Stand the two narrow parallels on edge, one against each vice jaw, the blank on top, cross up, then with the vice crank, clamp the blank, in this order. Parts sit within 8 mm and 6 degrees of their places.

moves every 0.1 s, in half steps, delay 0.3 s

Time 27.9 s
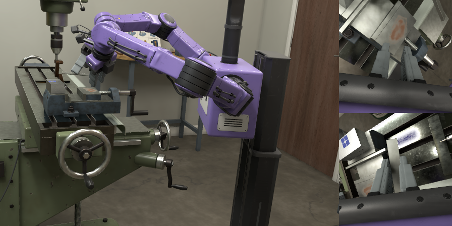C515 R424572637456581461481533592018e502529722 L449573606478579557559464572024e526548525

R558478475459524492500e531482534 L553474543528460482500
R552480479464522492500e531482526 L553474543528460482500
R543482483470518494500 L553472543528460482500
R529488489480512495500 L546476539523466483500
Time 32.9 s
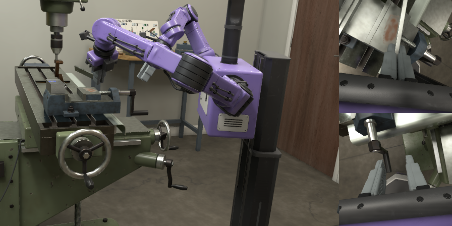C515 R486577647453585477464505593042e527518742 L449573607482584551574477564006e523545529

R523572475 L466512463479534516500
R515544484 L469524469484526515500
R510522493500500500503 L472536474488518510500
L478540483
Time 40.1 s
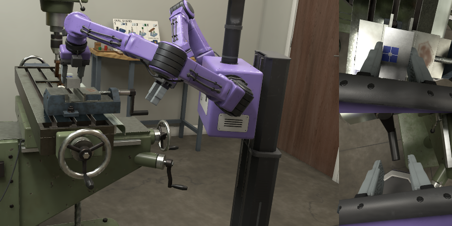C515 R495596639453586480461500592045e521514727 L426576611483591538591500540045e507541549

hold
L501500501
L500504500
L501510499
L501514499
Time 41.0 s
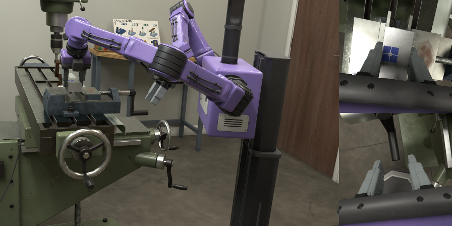C515 R495596639453586480461500592045e521514727 L427579611483591539592500540045e507543548

R493516496
R481534491
R467562483
R455582478500498500494 L499498499
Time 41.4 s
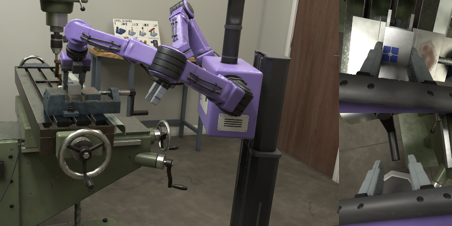C515 R495596639453586480461500592045e521514727 L426581611483591539592500540059e507544547

R454588476 L501490496
R457580479499498501495 L504474490500500500504
R468564484 L510452480
R477544490e479512467 L514428470500500500518
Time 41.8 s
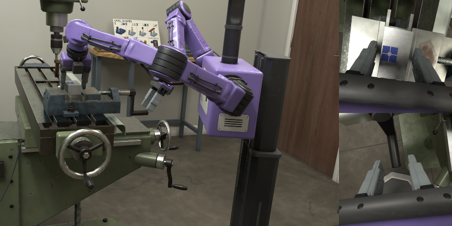C515 R491604637453586480461500592039e516515721 L427581611483591539592500540064e507544547

R487526493 L520408461
R494512497500500500487 L521398457500500500508
L520408461
L514428470
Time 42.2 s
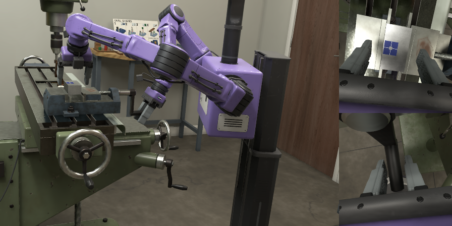C515 R484615634453586480460500592034e509519714 L428575608483591539592500540086e509541547

L506456481
R500502500500500500496 L502478491
hold
hold
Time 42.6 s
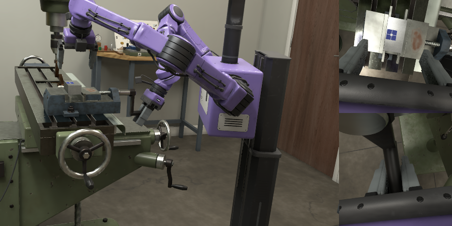C515 R484616634453586480460500592024e509519713 L431560602483590539592500540094e512536547

hold
R505502488 L500500500
R510500474
R521490454
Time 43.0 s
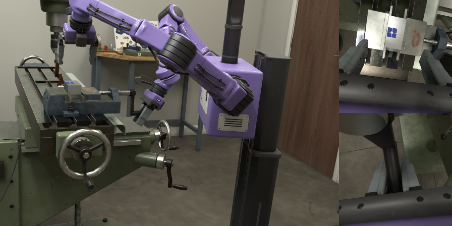C515 R484616634453586480461500592024e509519713 L431557601483591539592500540094e513535547

R528478437
R532454426
R534430425
R530408435500498500507
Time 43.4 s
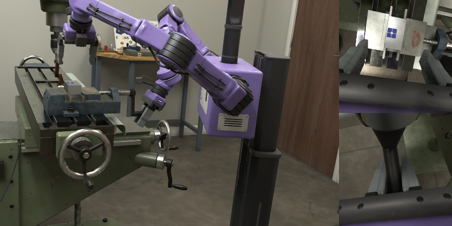C515 R485616630453586480461500592023e509519710 L431557601483591539592500540094e513535547

R522392450
R512380473
R503374494
R492378520e535476557
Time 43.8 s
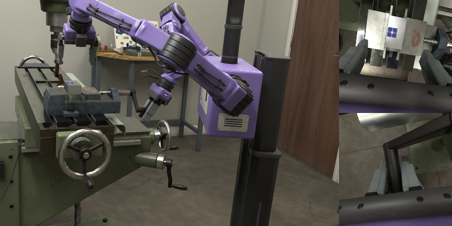C515 R490605619453586480461500592023e511517703 L431557601483591539592500540094e513535547

R482384543
R472400566
R463418585
R456446598
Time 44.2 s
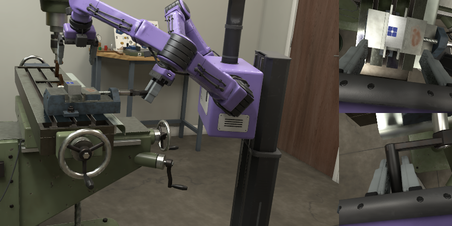C515 R491586617453586480460500592024e515514707 L431557600483590539592500540094e513535547

R452472605
R451502607
R453528604
R457554594
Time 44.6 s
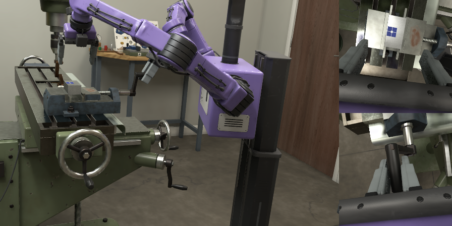C515 R486573629453586479460501592023e520513721 L431557601483591539592500540094e513535547

R464574584
R472594566
R481608548501500501500
R491618522
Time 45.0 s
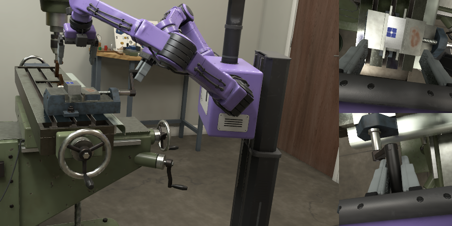C515 R479577645453586479460501592023e521518737 L431557601483591539592500540094e513535547

R501622501
R513618477
R522610458
R530596438
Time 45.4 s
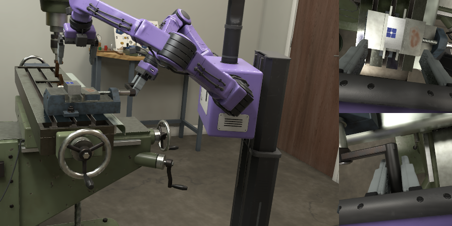C515 R475594653453586480461500592024e519524743 L431557601483591539592500540094e513535547

R538578423497500497500e445504395
R544556408486498492500
R549532393471498487500
R553502386461498483500
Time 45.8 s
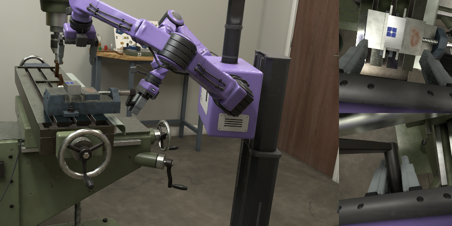C515 R478611645453586480461499592023e510526733 L431557601483591539592500540094e513535547

R553474383455500481500
R551444392454500479500
R544422405452500481490
R535410426452500481500
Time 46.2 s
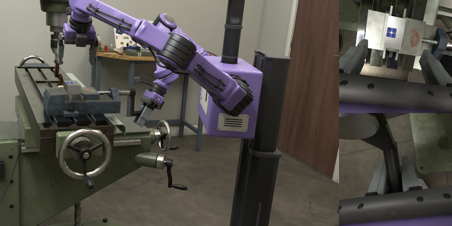C515 R486616629458585468461515591024e502529721 L431557601483591539592500540094e513535547

R526408445455500481500
R516418468468498484500
R509428484
R504442496
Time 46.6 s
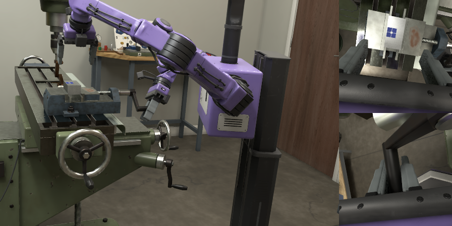C515 R492605614467578446464542583023e498535722 L431557601483591539592500540094e513535547

R501452501
R500464503
R500470503500500503500
hold
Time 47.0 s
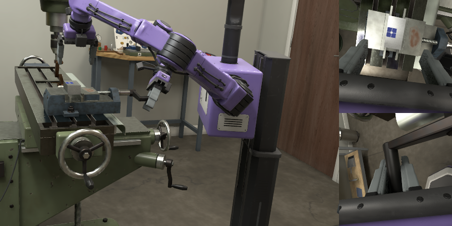C515 R493594611472573438467553578023e499537727 L431557601483591539592500540094e513535547

hold
hold
hold
hold
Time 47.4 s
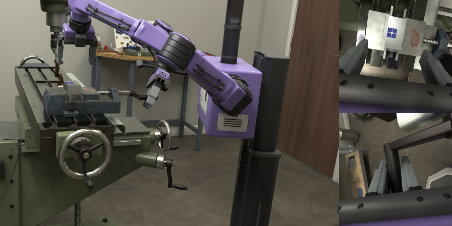C515 R493592612472573438467553578023e499536728 L430557601484591539592499540094e513535547

R501488499e508488500
R500494500501500501521e506490500
hold
R501498501
hold
R500504503
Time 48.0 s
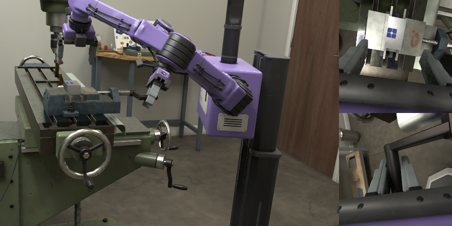C515 R493592612471572437466554577028e500535728 L431557601483591539592500540094e513535547

R503494508
R508480518
R514460532501500501500
R519444544503500503520
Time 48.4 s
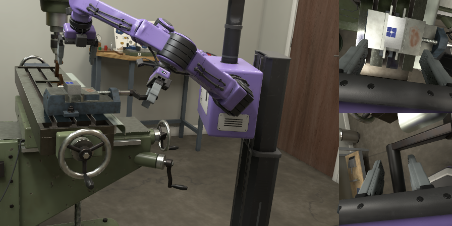C515 R493591612471573438466553578044e500535728 L431557601483591539592500540094e513535547

R519430547513500507500
R516424545523500510540
R512420538532500513500
R511420532535500516508
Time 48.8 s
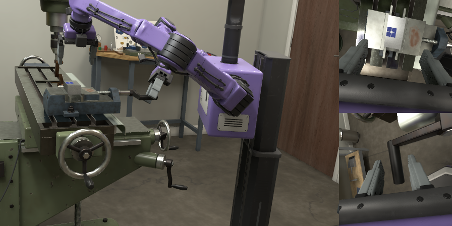C515 R495586616471573438466552578046e503534733 L431557601483591539592500540094e513535547

R510432525532500513500
R508448521524500509500
R506468514514500505500
R502484507
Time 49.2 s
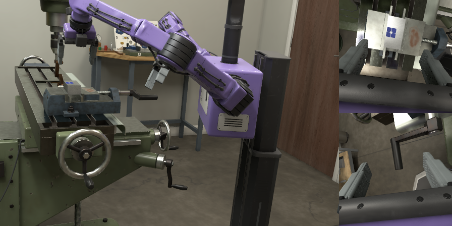C515 R497574623466579449463539585094e510526735 L431557601483591539592500540094e513535547

hold
hold
hold
hold
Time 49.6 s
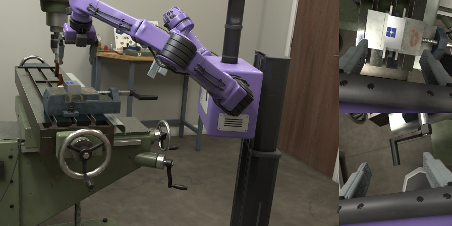C515 R498567626462582458462528588094e514521733 L431557601483591539592500540094e513535547

hold
hold
hold
hold
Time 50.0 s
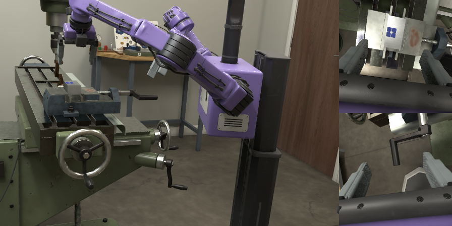C515 R498567626462582458462528588094e514521733 L431557601483591539592500540094e513535547

hold
hold
hold
hold
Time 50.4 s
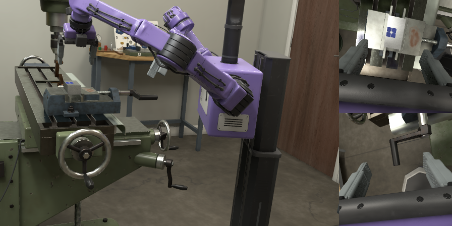C515 R498567626462582458462528588094e514521733 L431557601483591539592500540094e513535547

done
